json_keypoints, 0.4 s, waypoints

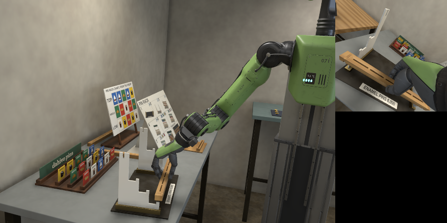R 418 -413 80, -4 4 -100, 35 -94 -5, 19, tips 14 31 125, 21 64 125, 4 66 125, -13 67 121. Base. Camera 1276 56 552, -85 -47 -23, -50 86 7
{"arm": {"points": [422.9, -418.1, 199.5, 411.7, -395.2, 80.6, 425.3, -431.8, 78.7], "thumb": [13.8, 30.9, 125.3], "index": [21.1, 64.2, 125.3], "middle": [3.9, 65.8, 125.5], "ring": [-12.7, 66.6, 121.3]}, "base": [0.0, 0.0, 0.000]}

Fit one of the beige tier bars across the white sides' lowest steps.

{"arm": {"points": [424.5, -434.5, 196.8, 416.7, -421.9, 77.0, 425.1, -445.0, 76.6], "thumb": [14.9, 48.6, 120.0], "index": [20.8, 51.1, 121.4], "middle": [4.1, 62.4, 124.4], "ring": [-12.5, 65.0, 120.8]}, "base": [-0.1, 0.0, 0.000]}
